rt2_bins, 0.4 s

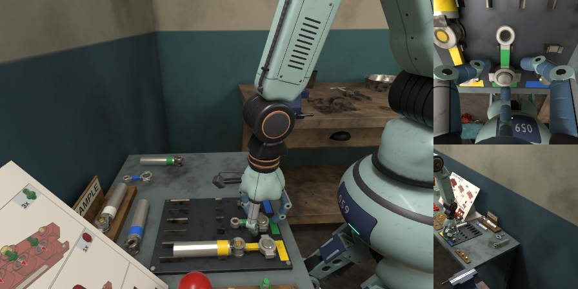R 313 45 31, -2 1 -100, -48 -88 1, 52, tips 0 -33 146, 29 16 146, -31 18 147. Base. Camera 422 414 432, -3 -88 -48, -100 4 -1

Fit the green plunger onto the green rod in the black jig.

0 128 128 136 128 128 128 162 128 128 128 128 128 128 128 128 128 128 128 128
